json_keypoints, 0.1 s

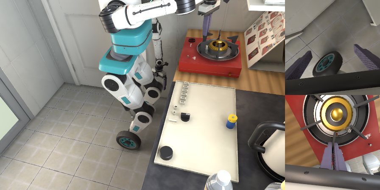R 443 99 940, 0 -1 -100, -49 -87 0, 5. L 100 318 288, -2 -6 -100, 88 -48 1, 128. Base. Camera 463 -1016 1512, -27 67 -69, 95 30 -8
{"right": {"points": [443.0, 99.8, 1060.2, 449.5, 110.0, 940.1, 437.2, 88.0, 940.2]}, "left": {"points": [103.1, 325.7, 407.8, 165.2, 283.3, 288.5, 35.0, 353.7, 287.5]}, "base": [0.0, 0.0, 0.000]}

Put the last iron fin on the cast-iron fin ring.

{"right": {"points": [443.0, 99.9, 1054.8, 448.3, 108.0, 934.7, 438.3, 90.2, 934.8]}, "base": [-0.1, 0.0, 0.000]}
